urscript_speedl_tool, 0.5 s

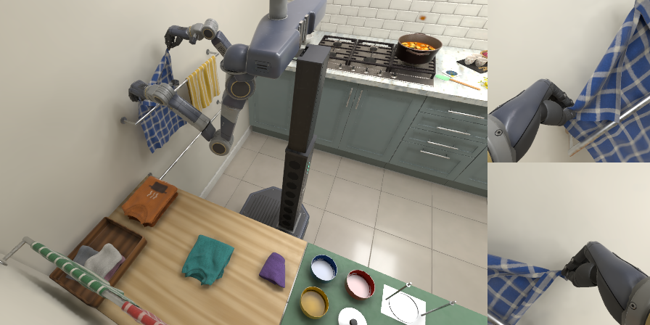R -395 506 1223, -64 76 15, -73 -65 18, 0, tips 11 48 122, 20 44 124, 3 54 128, -13 47 122, -28 49 109. L -511 623 979, -49 79 36, 64 61 -47, 0, tips 14 -39 125, 22 -52 126, 3 -50 126, -13 -46 122, -28 -49 110. Base. Camera 1899, -4 75 66, 100 6 0

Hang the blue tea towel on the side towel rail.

speedl(in_tool([0.020, -0.061, -0.018, -0.08, 0.00, 0.00]), a=5) # right
rq_move(255) # right
set_thumb([0.000, 0.000, 0.000]) # right
set_index([0.000, 0.000, 0.000]) # right
set_middle([0.000, 0.000, 0.000]) # right
set_ring([0.000, 0.000, 0.000]) # right
set_little([0.000, 0.000, 0.000]) # right
speedl(in_tool([-0.003, 0.034, -0.003, 0.12, 0.00, 0.00]), a=5) # left
rq_move(255) # left
set_thumb([0.000, 0.000, 0.000]) # left
set_index([0.000, 0.000, 0.000]) # left
set_middle([0.000, 0.000, 0.000]) # left
set_ring([0.000, 0.000, 0.000]) # left
set_little([0.000, 0.000, 0.000]) # left
set_base([0.000, 0.000, 0.000])
